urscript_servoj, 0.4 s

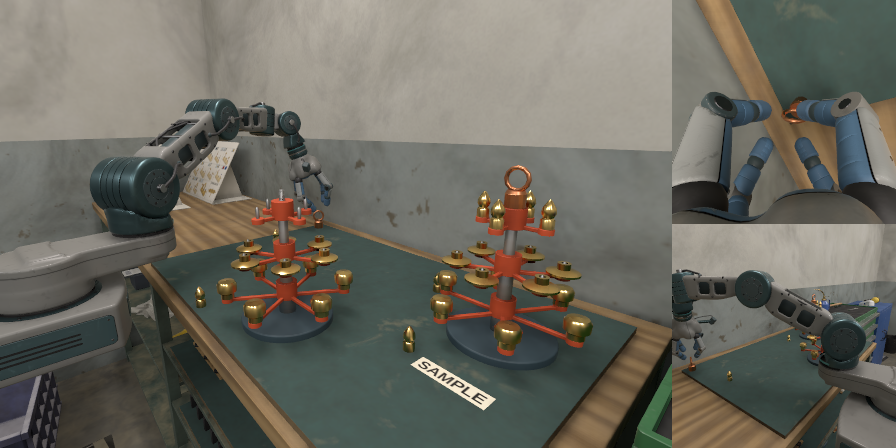R joints -8 -22 55 45 40 63 -116, 767 194 96, 31 -16 -94, -27 93 -24, 45, tips 0 -32 157, 32 0 157, 0 32 157, -32 0 157. Torso joints 580. Base. Camera 87 -739 339, 61 75 -26, 78 -63 -1
servoj([-0.1434, -0.3771, 0.9585, 0.7869, 0.6898, 1.1018, -2.0280])
rq_move(183)
set_thumb([0.000, -0.032, 0.157])
set_index([0.032, 0.000, 0.157])
set_middle([0.000, 0.032, 0.157])
set_ring([-0.032, 0.000, 0.157])
set_torso([0.580])
set_base([0.000, 0.000, 0.0000])

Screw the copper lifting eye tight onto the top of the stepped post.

servoj([-0.0135, -0.5381, 1.0083, 0.8373, 0.5990, 1.0256, -1.8909])
rq_move(193)
set_thumb([0.000, -0.027, 0.157])
set_index([0.028, 0.000, 0.157])
set_middle([0.000, 0.028, 0.157])
set_ring([-0.028, 0.000, 0.157])
set_base([0.000, 0.000, -0.0003])
